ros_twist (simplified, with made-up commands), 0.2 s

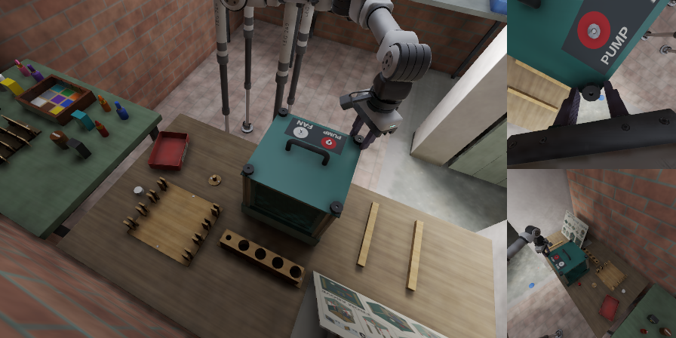R 548 532 250, 0 0 -100, -70 -71 0, 38. Base. Camera 1061 455 748, -50 -22 -84, -44 90 3

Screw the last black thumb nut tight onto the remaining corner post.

twist: {linear: {x: 0.000, y: 0.000, z: 0.000}, angular: {x: 0.00, y: 0.01, z: 2.17}}
gripper: {position: 0.038}
cmd_vel: {linear: {x: 0.000, y: 0.000}, angular: {z: 0.00}}
